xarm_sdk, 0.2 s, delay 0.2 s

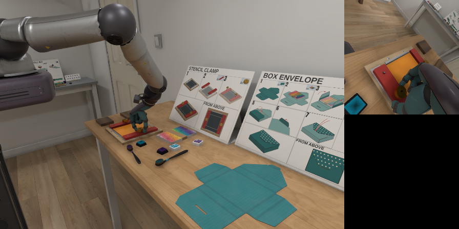R 460 35 37, 1 -1 -100, -40 92 -1, 20, tips 15 22 124, 15 72 125, 6 43 74, -10 40 66, -22 39 60. Base. Camera 68 -863 419, 50 80 -32, 83 -55 -8
arm.set_servo_cartesian([459.8, 34.7, 37.2, -179.3, 0.5, -156.6])
arm.set_gripper_position(181)
arm.move_thumb(15.1, 22.0, 124.3)
arm.move_index(15.2, 71.6, 125.1)
arm.move_middle(6.2, 43.1, 74.0)
arm.move_ring(-10.2, 40.2, 65.9)
arm.move_little(-21.6, 38.6, 59.8)
base.move(0.0, 0.0, 0.0)

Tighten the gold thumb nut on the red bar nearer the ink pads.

arm.set_servo_cartesian([462.1, 37.5, 38.6, -180.0, 0.1, -134.6])
arm.set_gripper_position(117)
arm.move_thumb(15.2, 29.7, 124.3)
arm.move_index(14.8, 71.1, 125.6)
arm.move_middle(6.1, 43.2, 74.2)
arm.move_ring(-10.2, 40.2, 65.8)
arm.move_little(-21.3, 38.6, 59.9)
base.move(0.2, 0.0, 0.0)
